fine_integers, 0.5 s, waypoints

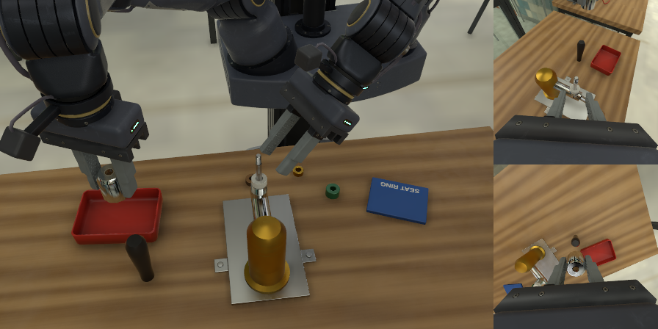R 570 -426 227, 0 0 -100, -46 -89 0, 35. L 507 -203 165, 22 -65 -72, -95 -32 0, 38. Camera 973 -305 658, -68 8 -73, 16 99 -4
56955,-42592,22750,30521,-7424,51,3502,50661,-20300,16457,20922,-14933,8389,3805

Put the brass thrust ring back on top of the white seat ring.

56966,-42599,22768,30518,-7426,54,2494,43817,-13994,13478,19781,-16045,7949,4204
